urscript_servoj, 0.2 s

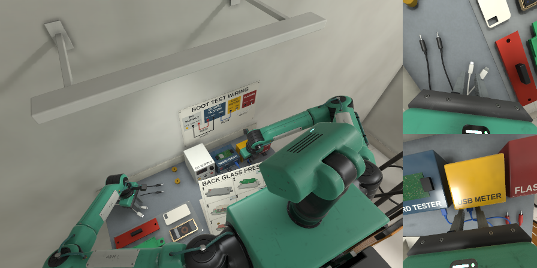R joints 77 45 -106 116 -118 70 77, 495 -188 53, 13 -1 -99, 1 -100 1, 27. L joints 70 65 -95 93 -88 69 -99, 528 409 39, -12 -17 -98, -81 58 0, 23. Torso joints 695. Base. Camera -43 288 1108, 59 -24 -77, -43 -90 -5
servoj([1.3476, 0.7888, -1.8555, 2.0208, -2.0587, 1.2251, 1.3420]) # right
rq_move(193) # right
servoj([1.2180, 1.1297, -1.6503, 1.6305, -1.5366, 1.2044, -1.7277]) # left
rq_move(201) # left
set_torso([0.695])
set_base([0.000, 0.000, 0.0000])

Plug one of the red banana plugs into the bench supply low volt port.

servoj([1.3764, 0.8408, -1.8428, 2.0793, -2.0358, 1.2515, 1.3312]) # right
servoj([1.2183, 1.1301, -1.6504, 1.6319, -1.5372, 1.2046, -1.7264]) # left
set_base([0.000, 0.000, 0.0001])
